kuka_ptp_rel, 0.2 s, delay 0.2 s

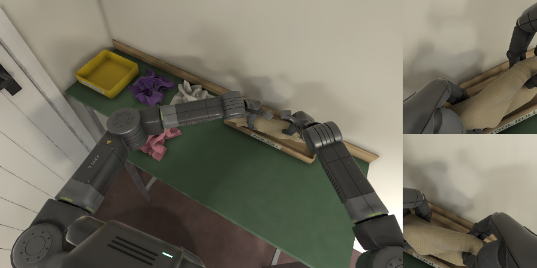R joints 114 32 -103 75 83 -48 54, 698 -125 102, 5 29 -96, 100 1 5, 0, tips 16 43 121, 23 57 124, 6 56 123, -10 43 56, -22 42 51. L joints 97 13 -80 65 59 -61 61, 702 -17 66, 5 -28 -96, -100 0 -5, 17, tips 15 -24 125, 23 -61 125, 7 -51 126, -10 -44 55, -22 -42 51. Torso joints 176. Base. Camera 164 -59 775, 47 23 -85, 49 -87 4

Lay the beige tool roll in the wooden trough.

R: PTP_REL {A1 -0.28, A2 -1.93, A3 -0.69, A4 -4.68, A5 3.10, A6 0.82, A7 -3.77}
L: PTP_REL {A1 0.87, A2 -2.61, A3 -1.15, A4 -5.92, A5 2.42, A6 2.15, A7 -2.95}
L: GRIP(2.1)
SET_torso({t1 -0.9})
